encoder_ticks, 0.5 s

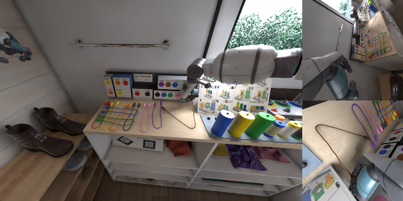R joints 145 43 -119 94 88 -62 -48, 844 -285 50, 34 -60 -72, 8 78 -62, 1, tips 24 44 133, 27 73 135, 9 57 78. L joints 162 84 -98 99 106 -71 -53, 694 554 346, 44 25 -86, -51 86 -1, 16, tips 24 -33 133, 26 -84 135, 9 -54 93. Torso joints 288. Base. Head 0 35. Camera 263 0 454, 81 0 -58, 0 -100 0
3697,2538,696,3112,3050,1340,1500,1,24,44,133,27,73,135,9,57,78,3895,3003,930,3170,3250,1242,1448,16,24,-33,133,26,-84,135,9,-54,93,288,0,0,2048,2047,2452

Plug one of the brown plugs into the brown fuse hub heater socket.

3688,2529,701,3090,3045,1346,1488,0,26,51,130,28,65,131,9,56,78,3895,3002,929,3170,3250,1242,1448,16,24,-33,133,26,-83,135,9,-54,92,288,0,0,2048,2047,2452
